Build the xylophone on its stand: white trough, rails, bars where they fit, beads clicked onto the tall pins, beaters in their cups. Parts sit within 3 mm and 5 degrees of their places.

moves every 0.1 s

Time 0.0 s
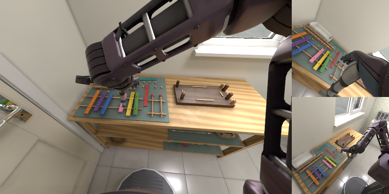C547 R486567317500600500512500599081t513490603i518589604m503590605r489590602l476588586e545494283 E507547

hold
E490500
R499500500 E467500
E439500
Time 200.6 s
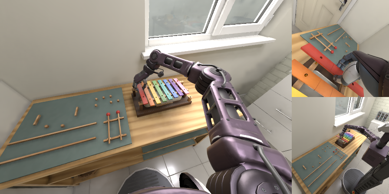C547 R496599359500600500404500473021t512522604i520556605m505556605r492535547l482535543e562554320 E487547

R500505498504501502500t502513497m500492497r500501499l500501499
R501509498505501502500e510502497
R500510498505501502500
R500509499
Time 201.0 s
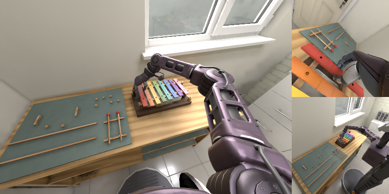C547 R496603359498600506403499474021t513522604i520556605m506556605r492536547l482536542e565556319 E487547

R499508498
hold
hold
hold
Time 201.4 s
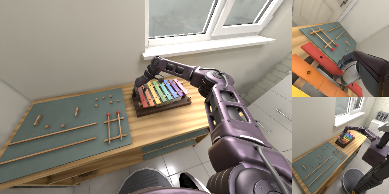C547 R496605359497600507403499474021t513522605i520556605m506556605r492536547l482536542e566557319 E487547

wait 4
R499500499501500500500
R499500499502499501500
R499501499
R499500499502500500500
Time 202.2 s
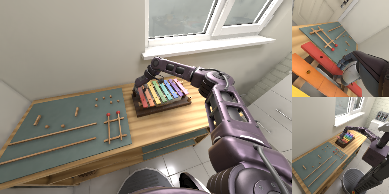C547 R496605359496600508404498473021t513522605i520556605m506556605r492536547l482536542e566557318 E487547

hold
R500499499501500500500
R500500499
hold
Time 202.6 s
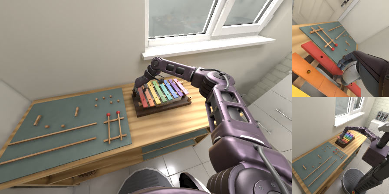C547 R496605359496599509404499473021t513522605i520556605m506556605r492536547l482536542e567557318 E487547

hold
hold
hold
R499502499
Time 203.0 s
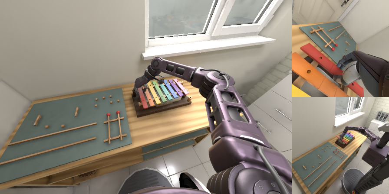C547 R496605359496599509404499473021t512522605i520556605m506556605r492536547l482536542e567557318 E487547

R499505499
R499507499t501515496i500495499
R499506499499500500500
R499504499
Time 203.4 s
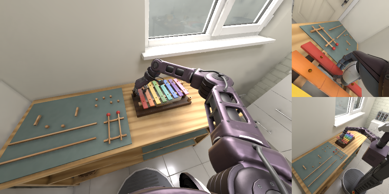C547 R496608359496600509404499473021t512522605i520556605m506556605r492536547l482536542e566559318 E487547

hold
hold
Rt501507499i500497500m499496499
R498500498t501500500i500499500m500499500
R497500498t500498500i500502500m500502500
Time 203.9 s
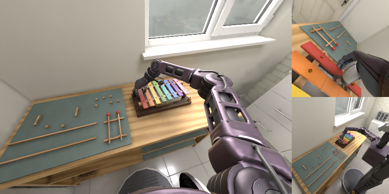C547 R496608359496600508404498473023t512520605i521556605m506556605r492536547l482536542e566559318 E487547

R497499498t500496500i500505500m501504500
R498493499m500505500
R497486498i500502500
R489482495500503500500
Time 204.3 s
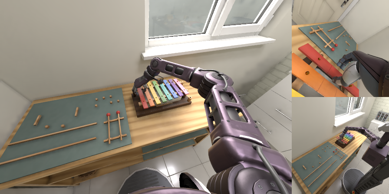C547 R495605359496600508404498473031t512517605i521560605m506561605r492536547l482536542e566558319 E487547

R479483491500507500500i500501500m500501500r500499501l500499501
R464489487499511500500r500498505l501498504
R453495483498514500500r500499504l501498506e479486507
R446502481498516499500i499501500r500499503l500499504
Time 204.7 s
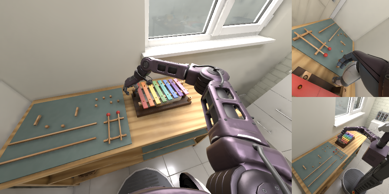C547 R480601354498600507401498489032t512517605i521561605m506562605r492535551l482533547e561554320 E487547

R446505480498517500500r500498503
R446508480498517500500r500498503l500500501
R446510480498517501500m499500500l500500501
R446513481498517500500l500500501e453492502
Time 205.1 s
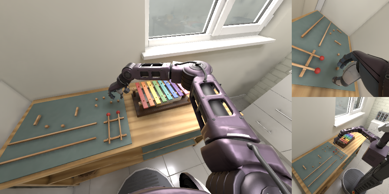C547 R459605346499600504401499512032t512517605i520562605m505562605r492533554l482533548e547550322 E487547

R446514480498517500500r500501501l500500501e450492499
R447515481499517500500r500501502l501499502
R448517481499516500500
R451518483499515500500
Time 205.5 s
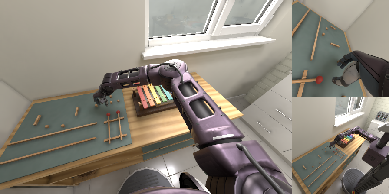C547 R439611339501600501406500533032t512517605i520562605m505562605r492533556l482533550e527548321 E487547

R456519484499514500500
R465519487500511501500
R474517490500509501500e476524490
R484514494500506500500e485526493
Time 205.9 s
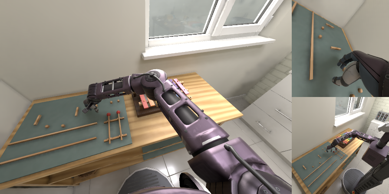C547 R426618335500600500411500547032t512517605i520562605m505562605r492533556l482532550e512555317 E487547

R492510497e494519495
R497506499
hold
hold
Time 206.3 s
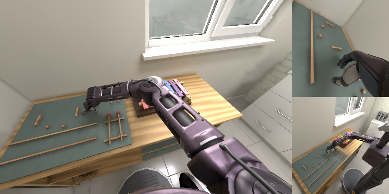C547 R425621334501600500412500548032t512517605i520562605m505562605r492533556l482532550e510561315 E487547

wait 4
R501500499
hold
hold
hold
B500501500
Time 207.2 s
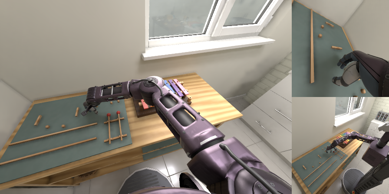C547 R425621334500600500412500548032t512517605i520562605m505562605r492533556l482532550e511561315 E487547

B500507500
B499518500
B498531500
R496500498 B497543500
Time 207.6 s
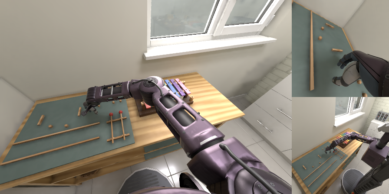C547 R425621334500600500412500548032t512517605i520562605m505562605r492533556l482532550e509561315 E487547

B497553500
B497561500
B496566500
B496568500
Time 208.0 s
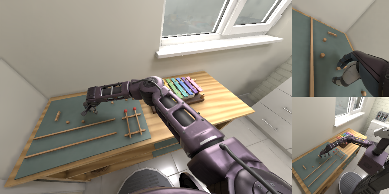C547 R425621334500600500412500548032t512517605i520562605m505562605r492533556l482532550e510561315 E487547

B496566500
B497562500
B497557500
B497548500
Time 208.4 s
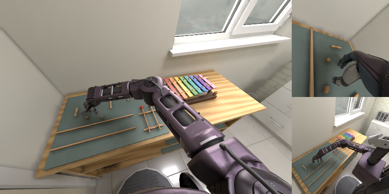C547 R425621335501600500412500548032t512517605i520562605m505562605r492533556l482532550e511561315 E487547

B498537500
B499524500
B499512500
hold
